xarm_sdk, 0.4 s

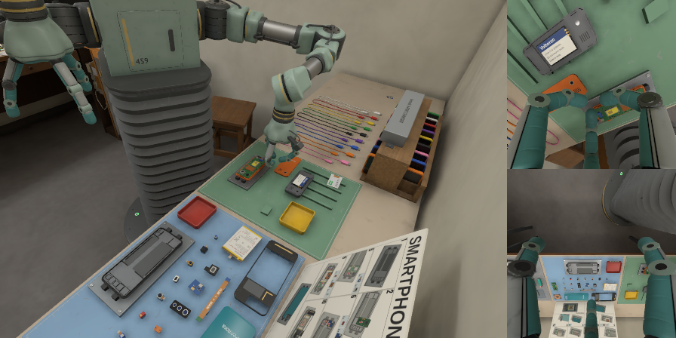R 390 -229 314, 0 0 -100, 0 100 0, 142, tips 0 -82 147, 71 41 147, -71 41 147. L 439 254 58, 1 -2 -100, 50 -87 2, 19, tips 0 21 133, 14 -8 133, -13 -8 133. Base. Camera 981 -130 584, -66 38 -65, 45 89 6
right.set_servo_cartesian([389.9, -228.7, 314.0, 180.0, -0.1, -180.0])
right.set_gripper_position(850)
right.move_thumb(0.0, -81.8, 146.7)
right.move_index(70.7, 40.8, 146.7)
right.move_middle(-70.7, 40.8, 146.7)
left.set_servo_cartesian([438.9, 254.2, 58.4, 178.8, 0.2, 29.8])
left.set_gripper_position(112)
left.move_thumb(0.0, 21.0, 132.9)
left.move_index(13.6, -7.7, 132.8)
left.move_middle(-13.4, -7.7, 132.7)
base.move(0.0, 0.0, 0.0)

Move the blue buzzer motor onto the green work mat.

right.set_servo_cartesian([390.0, -228.8, 313.9, 180.0, 0.0, -180.0])
left.set_servo_cartesian([417.1, 249.1, 58.0, 179.4, 0.2, 29.8])
left.set_gripper_position(75)
left.move_thumb(0.0, 15.3, 132.9)
left.move_index(13.4, -7.7, 131.8)
left.move_middle(-13.3, -7.7, 131.7)
